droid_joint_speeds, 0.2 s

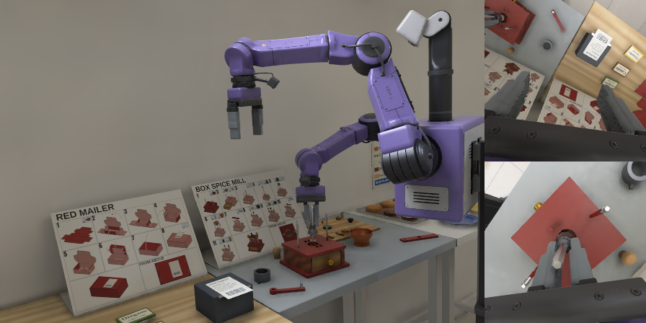R joints 99 12 72 91 94 73 -70, 425 86 138, -17 27 -95, 86 51 -1, 17. L joints 164 -13 -33 84 54 -108 4, 467 356 466, 0 0 -100, 0 100 0, 94. Torso joints 829. Base. Camera -265 1341 568, 60 -79 -15, -80 -60 -7

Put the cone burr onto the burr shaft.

[-0.12, -0.03, -0.07, -0.04, -0.06, -0.11, 0.02, 1.00, 0.00, 0.00, 0.00, 0.00, 0.00, 0.00, 0.00, 0.00, 0.000, 0.000, 0.000, 0.00]
